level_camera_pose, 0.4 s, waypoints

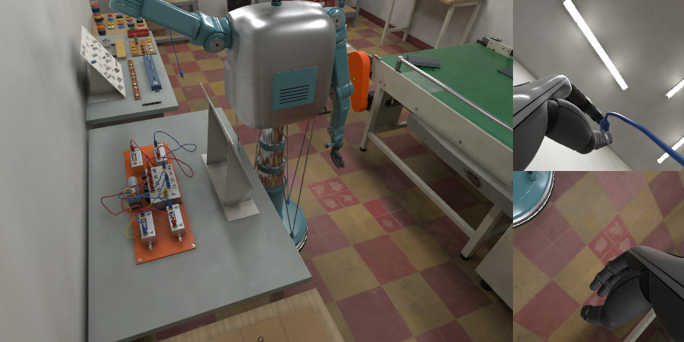R 483 1225 1424, 45 70 -55, -17 67 72, 25, tips 15 27 124, 21 67 125, 4 67 126. L -448 242 1541, -15 -25 96, -21 95 21, 3, tips 12 -33 124, 16 -57 126, 7 -45 64. Base. Camera 1795, 1 67 75, 100 -2 0
R621806606545570445483567572025t500500500i500500500m500500500 L388561635485475596479595521003t500500500i500500500m500500500 B500500500

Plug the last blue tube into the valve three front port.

Rm500500499 L390567633485475596479595521000t502491497i501508497m500501499
